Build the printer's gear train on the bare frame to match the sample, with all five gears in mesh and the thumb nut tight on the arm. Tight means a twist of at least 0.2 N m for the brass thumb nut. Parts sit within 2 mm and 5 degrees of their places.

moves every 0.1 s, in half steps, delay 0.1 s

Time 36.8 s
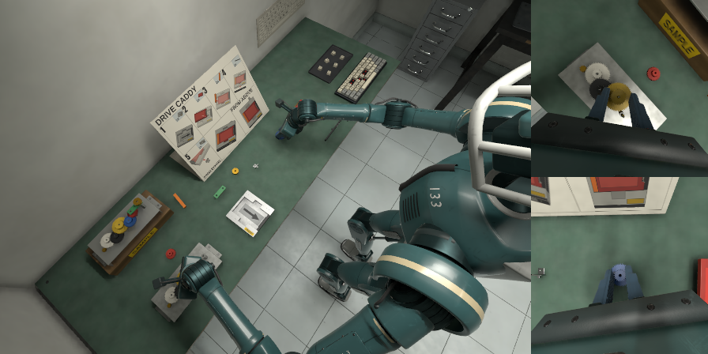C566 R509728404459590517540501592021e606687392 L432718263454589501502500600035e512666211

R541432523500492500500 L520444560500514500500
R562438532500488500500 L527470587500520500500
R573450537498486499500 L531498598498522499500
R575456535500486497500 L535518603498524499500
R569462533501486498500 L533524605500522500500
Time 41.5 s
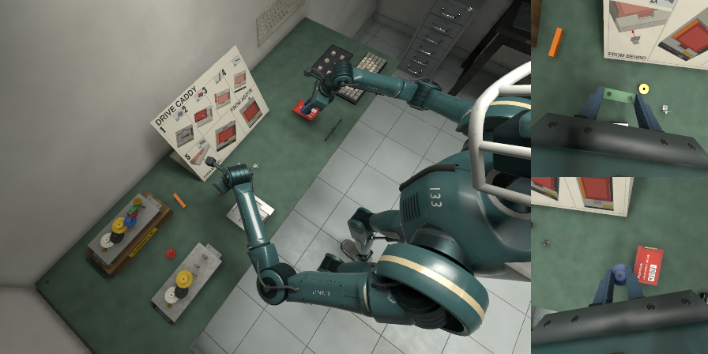C566 R533708417457590511525500597021e628680406 L466719350470589535576500565053e506678260

L574470552498538499500e503500528
L575468553500538500500
L574470552500536500500
L572470551500536500500
L566472546500534500500
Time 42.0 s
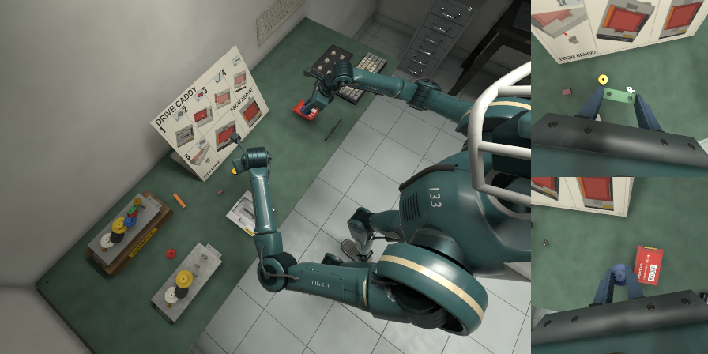C566 R533707417457590511525500597021e628681407 L483712362482589541592500539053e506677268

L550480533500524500500
L534486522500516500500
L515494510
L505498504
L500500500501500498500
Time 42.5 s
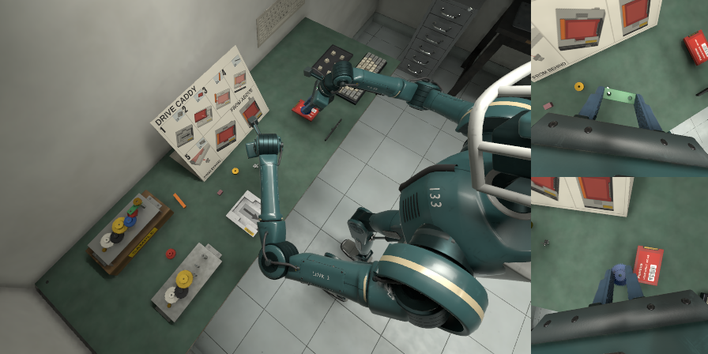C566 R533708417457590511525500597021e628681407 L493708369489589544597500524053e507676272

hold
hold
hold
B501503506
B504507517
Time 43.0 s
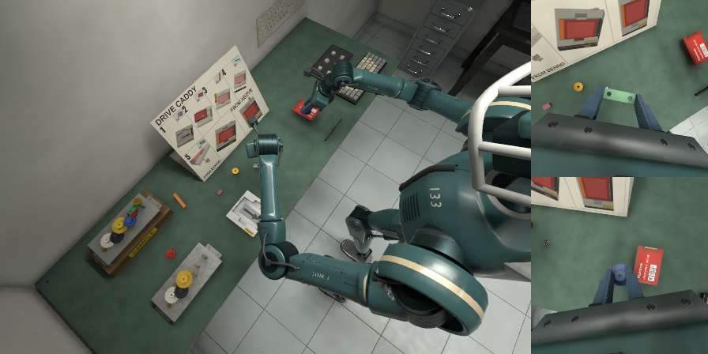C566 R532708416457590511525500597021e628681406 L492708368489589544597500524053e506676271

B507512530
B510517542
B512522553
B513526562
B515529569
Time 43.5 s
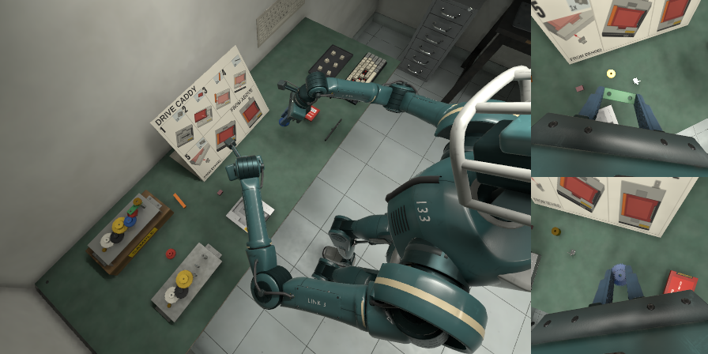C566 R503708396456590504509500600021e599681402 L472708343482589542592500540053e501676249

B516531574
B517533579
L500500500 B516534581
B516533579
B516532576
